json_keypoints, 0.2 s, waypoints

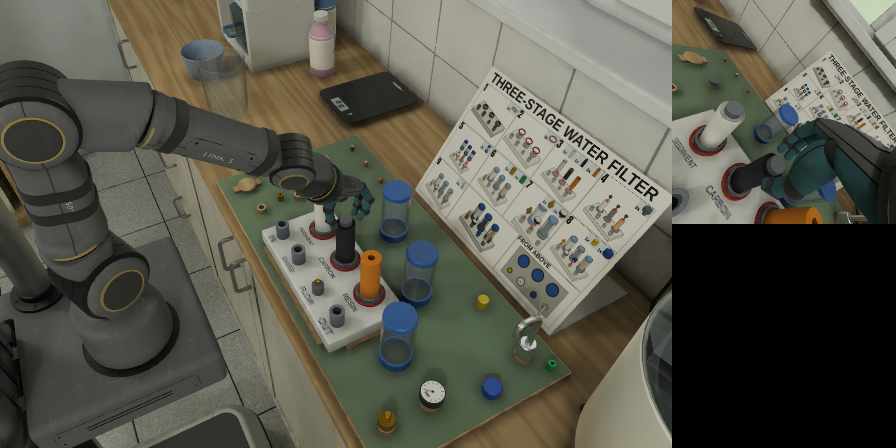R 445 1 154, 0 0 -100, 98 18 0, 35, tips 13 16 104, 18 64 105, 3 63 105. Base. Camera 133 -571 822, 32 61 -72, 89 -46 -1
{"arm": {"points": [444.3, 1.3, 274.5, 417.4, -3.7, 154.4, 471.7, 6.0, 154.5], "thumb": [12.8, 15.6, 104.4], "index": [17.7, 63.6, 104.9], "middle": [2.8, 63.1, 104.7]}, "base": [0.0, 0.0, 0.000]}

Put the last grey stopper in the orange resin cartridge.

{"arm": {"points": [444.7, 1.4, 286.3, 417.7, -3.7, 166.3, 472.3, 6.1, 166.4], "thumb": [13.0, 15.4, 104.4], "index": [17.4, 63.6, 104.9], "middle": [2.8, 63.2, 104.7]}}
